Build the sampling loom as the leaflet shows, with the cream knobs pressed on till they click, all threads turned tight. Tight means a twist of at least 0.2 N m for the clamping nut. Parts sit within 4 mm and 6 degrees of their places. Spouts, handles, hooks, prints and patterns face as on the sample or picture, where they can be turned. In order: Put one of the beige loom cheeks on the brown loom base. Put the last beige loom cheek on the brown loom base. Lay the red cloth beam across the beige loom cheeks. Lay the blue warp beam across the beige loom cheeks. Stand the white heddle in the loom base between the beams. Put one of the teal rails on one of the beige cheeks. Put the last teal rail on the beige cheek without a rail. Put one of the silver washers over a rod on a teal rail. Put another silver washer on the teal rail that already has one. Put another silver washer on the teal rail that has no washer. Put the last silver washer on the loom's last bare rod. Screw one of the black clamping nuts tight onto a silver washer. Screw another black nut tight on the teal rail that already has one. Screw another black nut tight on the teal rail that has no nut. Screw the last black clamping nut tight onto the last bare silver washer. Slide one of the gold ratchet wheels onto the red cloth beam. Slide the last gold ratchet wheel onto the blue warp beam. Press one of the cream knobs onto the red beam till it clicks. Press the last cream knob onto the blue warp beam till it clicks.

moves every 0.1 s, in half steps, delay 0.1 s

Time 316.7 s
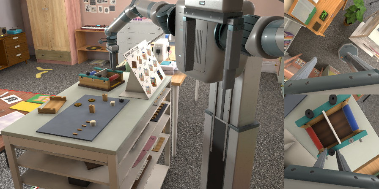C523 R445655737500600500450500586038e496544685 L537557402500600500455500589128e606530373

R504498500500390500500
R504496500500434500462
R503496498500508500500
R502496499500572500500
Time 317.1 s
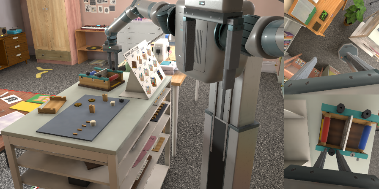C523 R445655737500600500408500540029e498545686 L537557402500600500455500589128e606530373

R502496499500620500500e491496496
R502496499500644500500
R502498499500652500500
R502498499500654500500
